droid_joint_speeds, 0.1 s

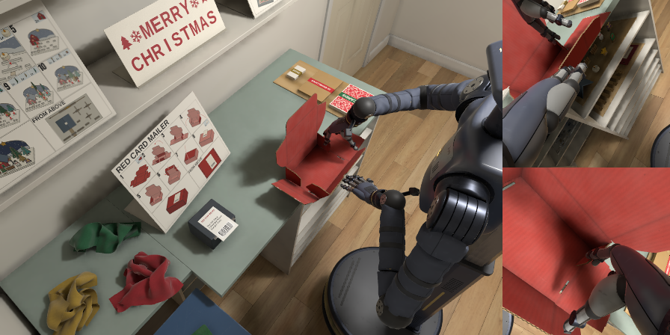R joints 29 41 -47 122 31 -100 55, 422 -186 935, -30 -7 -95, 95 -7 -29, 96, tips 15 -13 123, 25 109 123, 5 105 125, -10 40 66, -21 39 60. L joints 0 27 -64 132 -7 -71 28, 262 -13 881, 5 -4 -100, -74 67 -7, 30, tips 55 -104 74, 27 -143 96, 4 -153 102, -18 -145 98, -40 -120 88. Torso joints 798. Base. Camera 268 817 2033, 29 -53 -79, -88 -48 0

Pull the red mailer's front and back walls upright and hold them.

[-0.12, 0.00, -0.30, 0.23, -0.68, 0.01, 0.23, 0.00, 0.000, 0.000, 0.000, 0.000, 0.000, 0.000, 0.000, 0.000, 0.000, 0.000, 0.000, 0.000, 0.000, 0.000, 0.000, 0.23, -0.22, 0.06, -0.15, 0.18, -0.18, -0.10, 0.69, 0.000, 0.000, 0.000, 0.000, 0.000, 0.000, 0.000, 0.000, 0.000, 0.000, 0.000, 0.000, 0.000, 0.000, 0.000, 0.000, 0.000, 0.000, 0.00]
